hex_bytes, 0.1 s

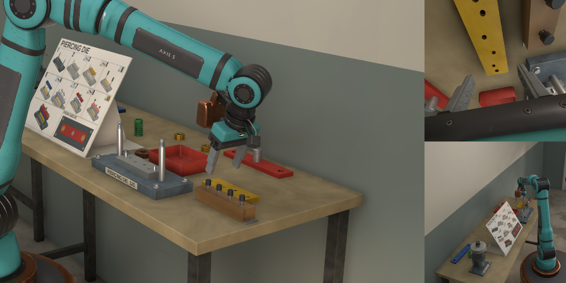R 44 526 1613, -23 93 29, -78 0 -62, 72. Base. Camera 590, 1 28 96, 100 -3 0

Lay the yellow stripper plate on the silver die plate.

8428027F880080080058A800800800
